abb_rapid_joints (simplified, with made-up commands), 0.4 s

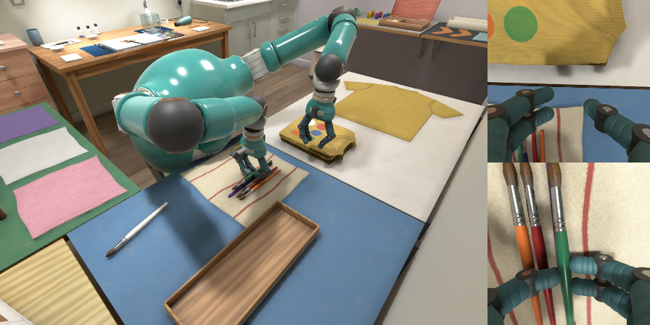R joints 139 47 -94 131 -80 70 111, 328 -17 15, 0 1 -100, -100 1 0, 7, tips 0 -16 130, 12 8 131, -12 8 131. L joints 151 78 -105 125 -67 77 70, 419 174 92, -1 -1 -100, 100 -1 -1, 30, tips 0 24 145, 12 -23 146, -12 -23 146. Torso joints 309. Base. Camera 751 -491 576, -54 56 -63, 72 69 -1
T_ROB_R: MoveAbsJ [139.2,46.5,-93.5,131.0,-79.8,69.5,111.4], v10, fine, tool0;
T_ROB_R: g_MoveTo 7.0;
T_ROB_R: Set_thumb [0.0,-15.6,130.2];
T_ROB_R: Set_index [11.5,8.5,131.0];
T_ROB_R: Set_middle [-11.5,8.5,130.8];
T_ROB_L: MoveAbsJ [150.6,78.4,-105.0,125.4,-67.1,77.0,70.4], v10, fine, tool0;
T_ROB_L: g_MoveTo 30.4;
T_ROB_L: Set_thumb [0.0,24.4,145.2];
T_ROB_L: Set_index [11.5,-23.3,146.4];
T_ROB_L: Set_middle [-11.5,-23.0,146.3];
Set_torso [309.1];
Set_base [0.0,0.0,0.0];

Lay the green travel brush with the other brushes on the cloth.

T_ROB_R: MoveAbsJ [140.6,48.0,-91.8,131.1,-76.9,70.9,110.1], v50, fine, tool0;
T_ROB_R: g_MoveTo 19.1;
T_ROB_R: Set_thumb [0.0,-22.4,130.3];
T_ROB_R: Set_index [11.5,16.7,131.0];
T_ROB_R: Set_middle [-11.5,16.7,130.7];
T_ROB_L: Set_thumb [0.0,24.3,145.3];
T_ROB_L: Set_index [11.5,-23.0,146.4];
T_ROB_L: Set_middle [-11.5,-23.4,146.4];
Set_base [0.1,0.0,0.0];
